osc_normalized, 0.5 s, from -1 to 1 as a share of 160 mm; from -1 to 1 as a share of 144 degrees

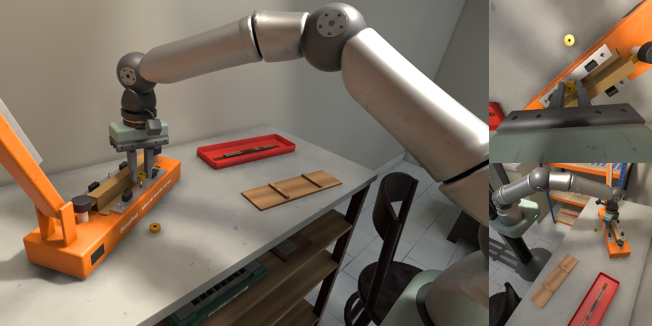R 670 192 103, -1 0 -100, 10 100 0, 22. Base. Camera 107 484 465, 59 -67 -45, -70 -71 13

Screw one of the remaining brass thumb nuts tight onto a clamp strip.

[0.001, 0.001, -0.070, 0.000, 0.000, 0.000, 1.00, 0.000, 0.000, 0.000]
